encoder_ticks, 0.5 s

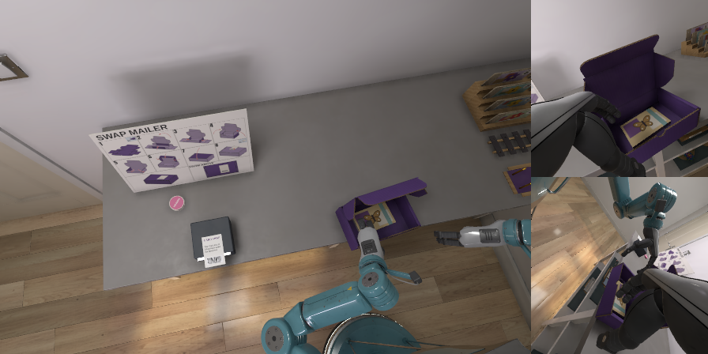R joints 63 57 -23 137 88 -87 -11, 428 -198 941, 24 -7 -97, 29 96 0, 66, tips 15 6 124, 21 87 125, 4 87 125. L joints 72 25 -51 128 40 -94 77, 498 13 916, 2 -41 -91, -99 10 -6, 83, tips 15 2 125, 21 -96 125, 4 -96 125. Torso joints 169. Base. Camera 468 360 1812, 34 -13 -93, -35 -94 0
2764,2696,1791,3610,3046,1053,1920,66,15,6,124,21,87,125,4,87,125,2864,2330,1468,3506,2504,976,2924,83,15,2,125,21,-96,125,4,-96,125,169,0,0,2048

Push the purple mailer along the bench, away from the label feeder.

2764,2696,1791,3610,3046,1052,1920,66,15,6,124,21,87,126,4,87,125,2652,2572,1656,3446,2743,1324,2655,83,15,3,124,21,-96,125,4,-96,125,169,0,0,2048
